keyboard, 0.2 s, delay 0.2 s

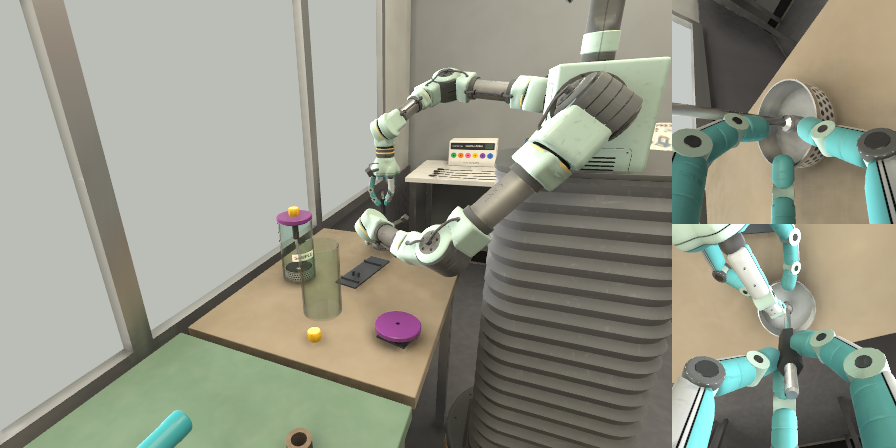R 148 353 1182, 0 100 0, -33 0 94, 10, tips 0 -11 146, 21 2 148, -5 4 144. L 139 470 1150, 24 49 84, 77 43 -47, 27, tips 0 20 146, 18 -11 146, -20 -12 147. Base. Camera 520, -2 34 94, 100 5 0

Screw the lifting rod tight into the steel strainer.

R> e5 x10 thumb 0 -1 1 index 1 1 1 middle 3 4 -1 L> z11
